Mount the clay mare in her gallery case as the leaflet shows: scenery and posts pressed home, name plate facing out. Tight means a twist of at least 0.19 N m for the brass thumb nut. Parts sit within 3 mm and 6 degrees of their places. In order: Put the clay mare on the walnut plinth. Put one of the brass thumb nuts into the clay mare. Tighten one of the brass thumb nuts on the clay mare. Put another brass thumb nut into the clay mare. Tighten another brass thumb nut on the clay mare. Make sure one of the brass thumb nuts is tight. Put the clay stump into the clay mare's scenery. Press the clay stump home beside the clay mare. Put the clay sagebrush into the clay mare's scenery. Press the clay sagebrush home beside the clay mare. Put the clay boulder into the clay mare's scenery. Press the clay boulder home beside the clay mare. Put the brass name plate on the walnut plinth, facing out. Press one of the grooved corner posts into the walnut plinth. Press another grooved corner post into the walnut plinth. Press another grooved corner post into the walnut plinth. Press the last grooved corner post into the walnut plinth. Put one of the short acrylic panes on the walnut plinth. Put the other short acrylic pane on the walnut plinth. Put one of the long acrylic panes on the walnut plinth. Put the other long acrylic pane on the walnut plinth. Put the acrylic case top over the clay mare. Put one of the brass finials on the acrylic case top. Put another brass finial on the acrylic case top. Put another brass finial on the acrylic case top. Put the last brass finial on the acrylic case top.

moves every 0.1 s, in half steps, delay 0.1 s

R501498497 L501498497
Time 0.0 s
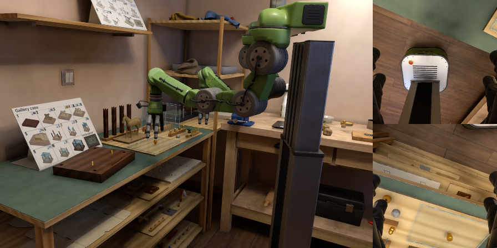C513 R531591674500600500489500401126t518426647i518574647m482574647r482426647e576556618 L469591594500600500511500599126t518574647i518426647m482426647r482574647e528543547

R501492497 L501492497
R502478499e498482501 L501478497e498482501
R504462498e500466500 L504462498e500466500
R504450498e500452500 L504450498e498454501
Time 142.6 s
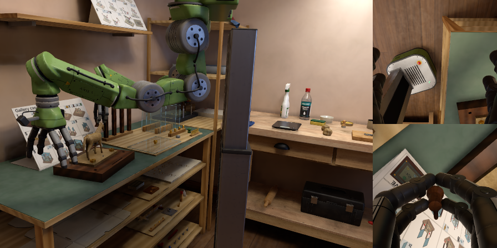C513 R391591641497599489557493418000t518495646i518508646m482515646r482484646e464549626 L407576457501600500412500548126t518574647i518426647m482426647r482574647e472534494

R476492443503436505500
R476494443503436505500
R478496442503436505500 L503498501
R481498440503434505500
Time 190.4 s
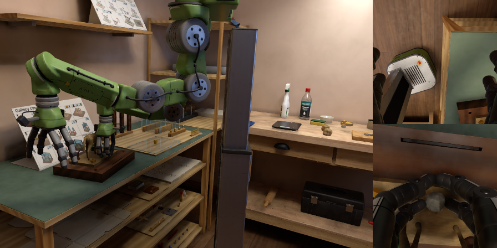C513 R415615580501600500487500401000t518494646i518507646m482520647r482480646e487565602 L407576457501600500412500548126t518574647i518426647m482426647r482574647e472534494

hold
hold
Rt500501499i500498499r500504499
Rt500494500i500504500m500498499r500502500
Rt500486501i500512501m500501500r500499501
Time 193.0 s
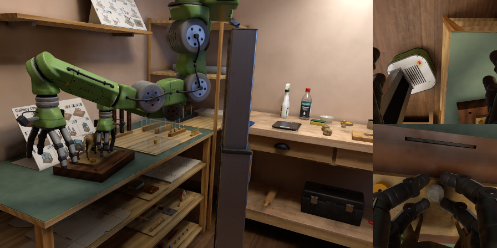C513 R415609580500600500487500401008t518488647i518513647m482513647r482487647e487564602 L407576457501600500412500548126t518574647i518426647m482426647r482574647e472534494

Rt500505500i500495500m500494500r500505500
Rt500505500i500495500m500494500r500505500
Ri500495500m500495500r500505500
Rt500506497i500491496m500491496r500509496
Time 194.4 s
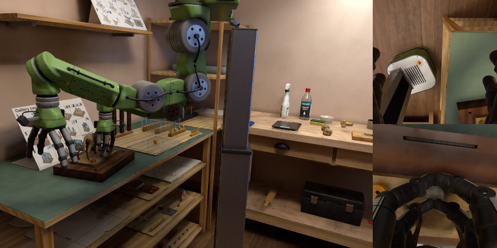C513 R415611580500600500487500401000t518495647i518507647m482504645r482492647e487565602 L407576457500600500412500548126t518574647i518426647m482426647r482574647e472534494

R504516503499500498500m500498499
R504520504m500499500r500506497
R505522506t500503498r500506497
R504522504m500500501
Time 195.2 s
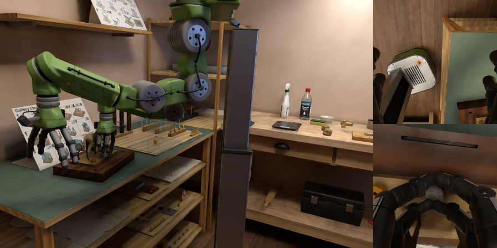C513 R414612579498600500487500401000t518494646i518507646m482503643r482491646e487565602 L407576457501600500412500548126t518574647i518426647m482426647r482574647e472534494

Rr500505498
Rm500501501
hold
R505498502
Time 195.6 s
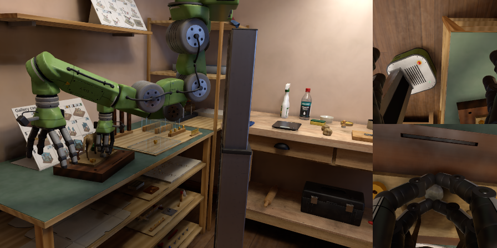C513 R414612579498600500487500401000t518494646i518507646m482503643r482491646e487565602 L407576457500600500412500548126t518574647i518426647m482426647r482574647e472534494

R504484500t500502498m500501501
R504470504r500504498
R509470518t500498499i500500499m500504501r500500499
R519480538t500492500i500507500m500509501r500493500
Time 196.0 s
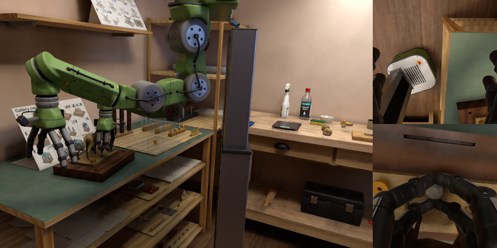C513 R414608580498600500487500401000t518494646i518507646m482505645r482492646e487565602 L407576457501600500412500548126t518574647i518426647m482426647r482574647e472534494

R534488564501496497500t500489501i500511501m500512502r500490501
R545492585500490496500m500510501
R549494598500484491500t500496501i500505501m500505501r500495501
R550494605500482487500r500499500
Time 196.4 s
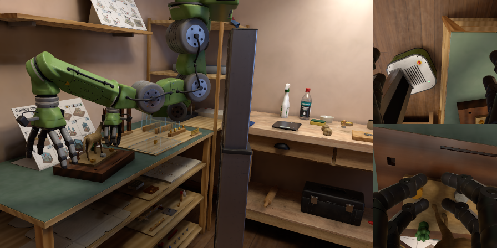C513 R421606594500600499492499400017t518483646i518516647m482517646r482483647e493566606 L407576457501600500412500548126t518574647i518426647m482426647r482574647e472534494

R549496607497480481500t500501500m500499500
R548496606496478478500i500499500r500501500
R548496606491478478500
R549496607487476478500m500499500r500501500
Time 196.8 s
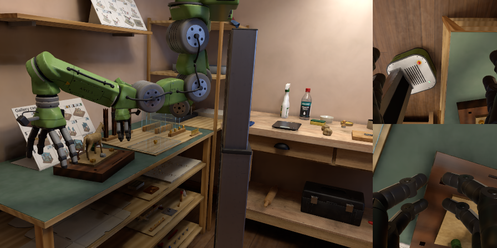C513 R431605616513599497506496400017t518484647i518516647m482517647r482483647e497562611 L407576457501600500412500548126t518574647i518426647m482426647r482574647e472534494

R550496609483476479500r500501500
R550496609479476484500t500501500
R550494609477474489500i500499500m500499500r500501500
R548494610476474496500
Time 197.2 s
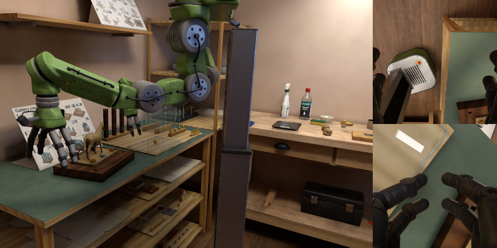C513 R441604638527595487521480404016t518484646i518516647m482516647r482484647e496551616 L407576457500600500412500548126t518574647i518426647m482426647r482574647e472534494

R550496609478474504500
R554496609479472511500
R559498605484472517500
R561498604491470522500
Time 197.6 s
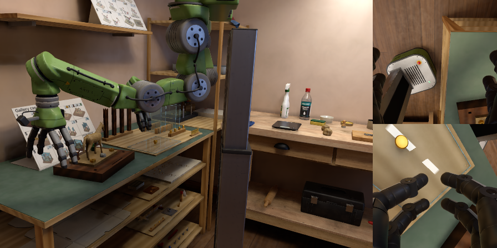C513 R451603660527593475540466415014t518485646i518515647m482515646r482485647e493544624 L407576457501600500412500548126t518574647i518426647m482426647r482574647e472534494

R565502599500470527500
R568504596507470528500
R574506590511470526500
R578508589514468524500
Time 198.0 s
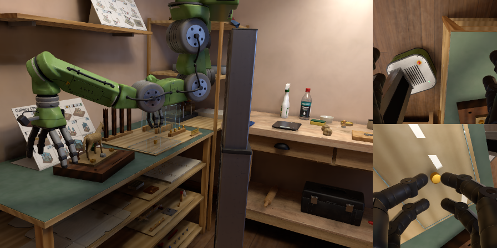C513 R463604680514597479562475426014t518485646i518515647m482515646r482485647e498544630 L407576457500600500412500548126t518574647i518426647m482426647r482574647e472534494

R580512585519470520500
R581512582521472516500
R585514581520472513500
R587516580517474507500
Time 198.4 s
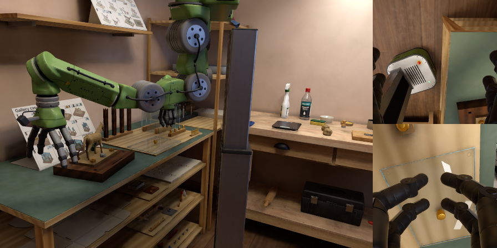C513 R479606698503600491579492439014t518485646i518515647m482515646r482485647e503547631 L407576457500600500412500548126t518574647i518426647m482426647r482574647e472534494

R586516578513478504500
R588516577510482502500
R589518576507488501500
R588520574
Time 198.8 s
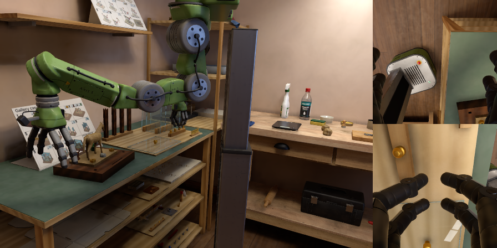C513 R499610717500600499587500452014t518485646i518515647m482515646r482485647e508547641 L407576457501600500412500548126t518574647i518426647m482426647r482574647e472534494

R589520572
R585518567
R572514556
R555512542
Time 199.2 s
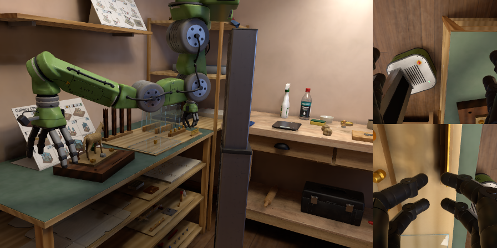C513 R514614729500600499588500452014t518485646i518515647m482515646r482485647e512545652 L407576458501600500412500548126t518574647i518426647m482426647r482574647e472534494

R538508528
R524504517
R513500507
hold
